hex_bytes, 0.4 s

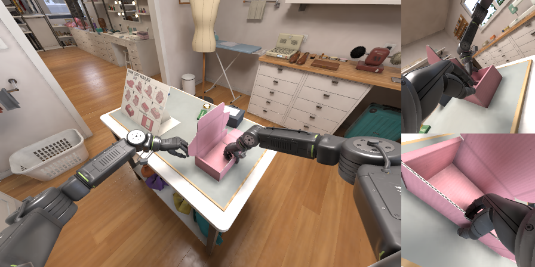R 153 576 434, 15 98 -13, -73 20 65, 33, tips 13 15 104, 18 60 104, 3 61 105, -10 57 102, -23 59 91. L -64 486 391, 57 82 2, -81 57 -11, 3, tips 13 -31 105, 17 -47 105, 3 -47 106, -11 -48 102, -23 -50 92. Base. Head 0 43. Camera 1403, 0 68 73, 100 0 0

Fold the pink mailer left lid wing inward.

8008008008008008009398008008008008008008008008008008008008008008008BF7228977E263253DF3980080080080980E808800800800800800800800800800800800800800800
